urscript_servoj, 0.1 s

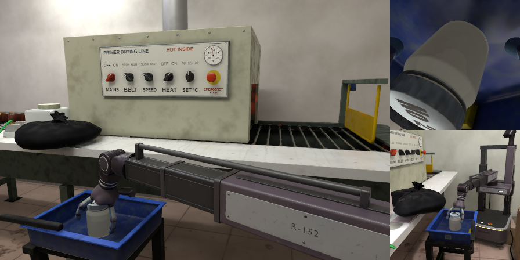R joints 4 147 133 0 -65 -120, 877 -54 71, 42 -3 -91, -39 89 -21, 124, tips 0 -71 147, 61 34 146, -60 35 147. Torso joints 317. Camera 79 481 540, 57 -80 -17, -81 -58 -1
servoj([0.0631, 0.147, 0.133, -0.0056, -1.1306, -2.0880])
rq_move(32)
set_thumb([0.000, -0.071, 0.147])
set_index([0.061, 0.034, 0.146])
set_middle([-0.060, 0.035, 0.147])
set_torso([0.317])

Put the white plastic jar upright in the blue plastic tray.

servoj([0.0622, 0.147, 0.133, -0.0065, -1.1293, -2.0872])
set_thumb([0.000, -0.070, 0.147])
set_index([0.061, 0.034, 0.147])
set_torso([0.322])
